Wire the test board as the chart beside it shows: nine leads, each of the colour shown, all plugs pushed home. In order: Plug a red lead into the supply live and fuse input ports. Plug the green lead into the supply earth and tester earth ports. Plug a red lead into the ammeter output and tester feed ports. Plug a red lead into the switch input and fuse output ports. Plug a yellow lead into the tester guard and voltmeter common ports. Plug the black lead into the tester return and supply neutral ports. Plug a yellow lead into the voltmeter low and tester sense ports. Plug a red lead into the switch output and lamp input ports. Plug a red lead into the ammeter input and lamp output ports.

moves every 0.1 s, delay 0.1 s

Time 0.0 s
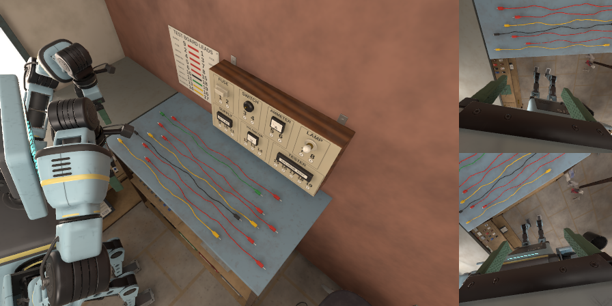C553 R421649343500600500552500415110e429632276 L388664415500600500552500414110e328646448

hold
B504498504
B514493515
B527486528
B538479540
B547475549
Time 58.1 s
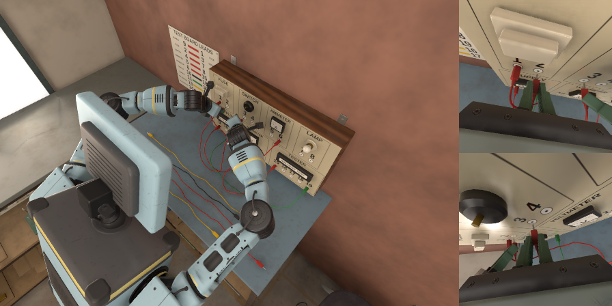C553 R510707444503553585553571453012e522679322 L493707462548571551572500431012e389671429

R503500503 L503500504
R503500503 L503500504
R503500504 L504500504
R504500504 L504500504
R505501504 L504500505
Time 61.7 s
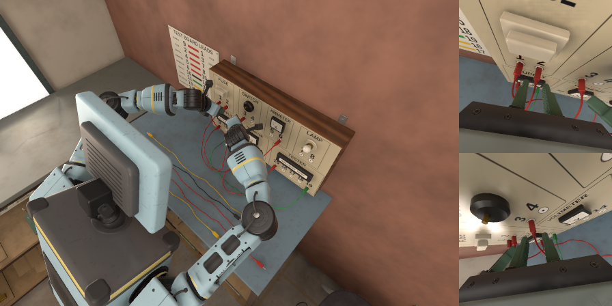C553 R510704439509556582550569447028e523674318 L490704459544574552576500435028e388669428

R492511469491515500500 L466501470499485501500e486488498
R498515470491516500500 L465504476499484500500e487489498
R504520470490516500500 L464509484499483500500
R509523469490516499500 L463516496498482501500
R511524469490515499500 L462522506498482501500
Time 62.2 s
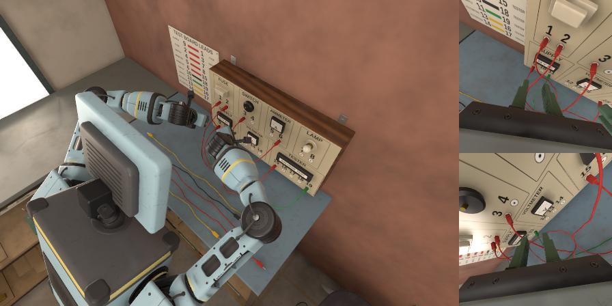C553 R506709423527566570536560429028e523667315 L473704446531573560590499456028e380663428

R512524469490516500500 L462526514499483500500
R511524468490516500500 L461526518500483500500
R510524468490516500500e499498500 L461528519499483501500e483511505
R510523468491516500500 L462528519499483500500e483510504
R510523468491516499500 L462527519499483500500
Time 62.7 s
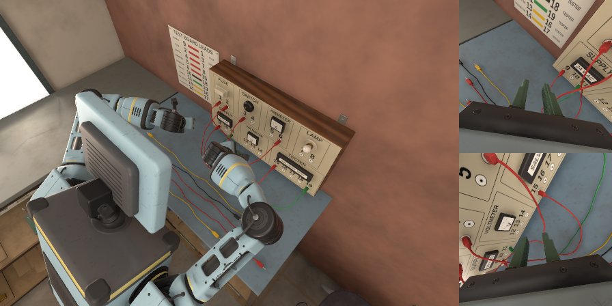C553 R513723404546578543509544411028e523666314 L450718452507575566599499490028e370669431

R510525467490516499500 L461527519499483500500
R510524467490516500500 L461528519499483501500
R510523467490516500500 L462527518500483500500e484512502
R510523467491516500500 L462526518500483500500
R509523467491516500500 L462526517499483500500
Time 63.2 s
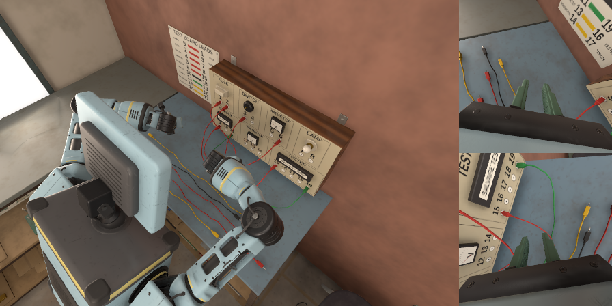C553 R519736386556582513481528406028e524668314 L429733462486576564597499522028e361677433

R508523468490516500500 L461528517499483500500
R508523468490516499500 L461527518500483500500
R508522468491516499500 L462527518499483500500e488512500
R509522468491516500500e504511500 L463527517499483500500e489510499
R508523470491515500500 L466526515500484500500e492512500
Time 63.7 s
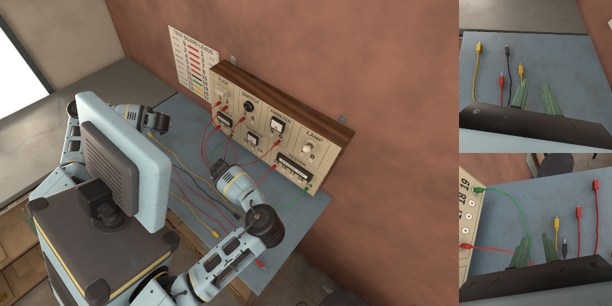C553 R523747370556581485456514411028e526675315 L410746471469576556587499550028e352685433

R506521474492513499500 L471525512500486500500e495510500
R503523479493511500500 L478525508499489501500
R503517487495509500500 L487518506500492500500
R501515493496505500500 L493515503500495500500
R500509498498503500500 L498509501500497500500
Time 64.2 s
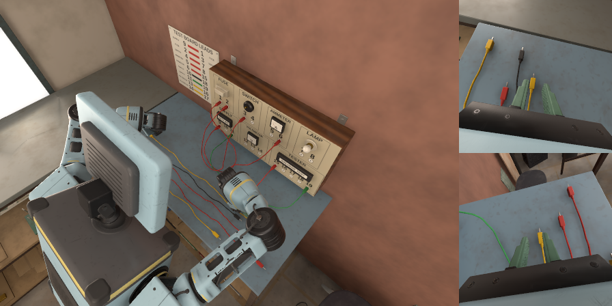C553 R527760355549576458434501425028e528682316 L394761478454577545570500571028e350690434

R500504500500501500500 L500504500
hold
hold
R500500500
R500501500 L500501500
R500505498 L498504501
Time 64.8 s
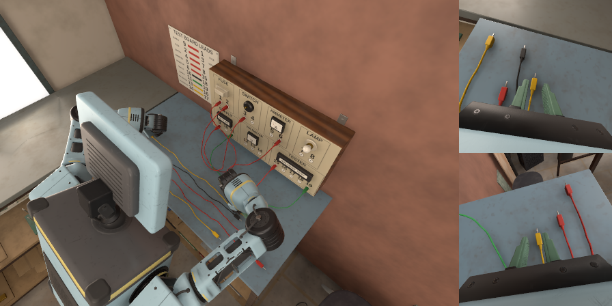C553 R527762355548576456433500426028e527684316 L393764478453577544568500573028e351691434

R501510497 L495509503
R502516496500500501500 L493514504
R502519495501501501500 L494517505
R501516496 L496515503
R500513499 L499511501
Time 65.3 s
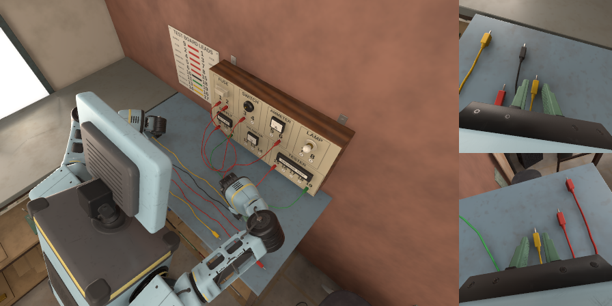C553 R527768353548576456433500426028e528688316 L391768480453577543568500573028e350694434

R500509500 L499509500
R500506500 L500506500
L500503500
hold
hold
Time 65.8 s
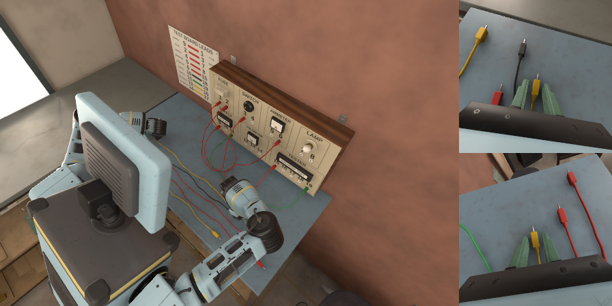C553 R527772353547576456432500427028e528690316 L390773480453577544568500573028e351695434

R500503500500499500472 L500503500500499500472
hold
hold
hold
hold
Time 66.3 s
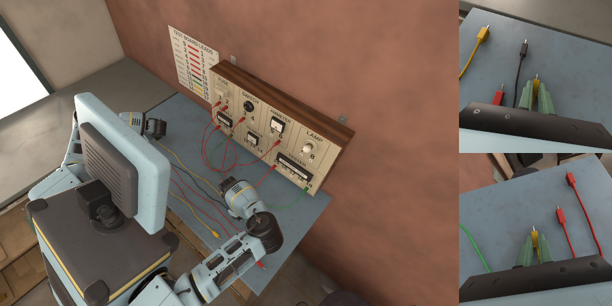C553 R527772352548576456433500426012e528690317 L390773480452576543567500574012e351696434

hold
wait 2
R500501500 L502498501500501499500
R497498498 L503492500e497493499
R492493494501498500500 L506482497500502499500e497490499
R487489490501497500500 L508472493500504499500e494486498
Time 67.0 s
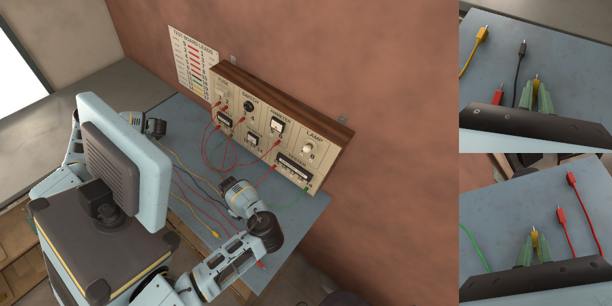C553 R527772352548576457433500426012e528690316 L391772480453577544568500573012e350695434

R484486488500497500500 L511464489500506498500
R484484489500497500500 L516458488500508497500
R489487492501495501500 L519456487500510496500
R495489497501493500500 L521456485500511496500
R503491503501490500500 L523458483500512496500e495485497
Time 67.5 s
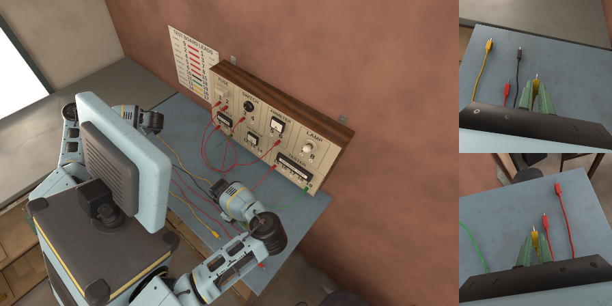C553 R520766347550577461437501422012e530684313 L397754475462578549576496565012e345687432

R509493508502488500500 L525462482500512496500e500485497
R513495511502488500500 L529472478500512496500e504487499
R514495512502487500500 L533483475500511495500e510490501
R515494513503487500500 L537495472500511495500e517493503
R515495513503487500500 L540504468500512496500e523497505
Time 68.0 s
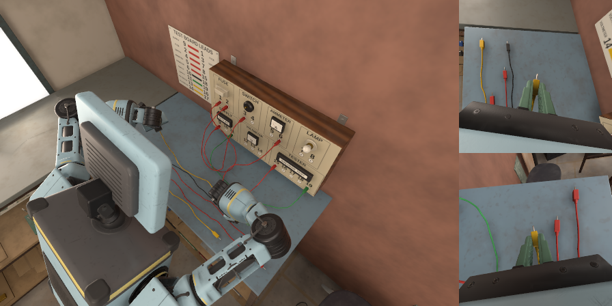C553 R524761351557578476457504410012e531680310 L413734463482581556589488545012e346680431

R515496513503486500500 L541509466501512496500e527498505
R514495514503486500500 L543510466501512495500e529498505
R514495513502487500500 L542511466500512495500e532498503
R514494514503487500500 L543510466500512495500
R514496513503487500500 L542511466500512496500
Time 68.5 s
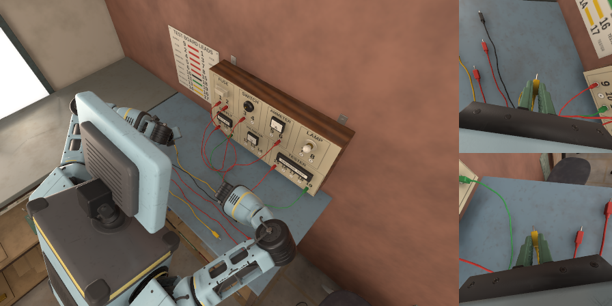C553 R532758358561579495481509402012e533676304 L435738445502581559595480524012e361678433

R514495513503487499500 L542510465500513496500e537502499
R514495513502487499500 L542510465500513495500e537502497
R514495513502486500500 L542510465500512495500e537504496
R514495513503486500500 L542509465500512495500e538507494
R514495513503487500500 L542509465500512495500e537505492
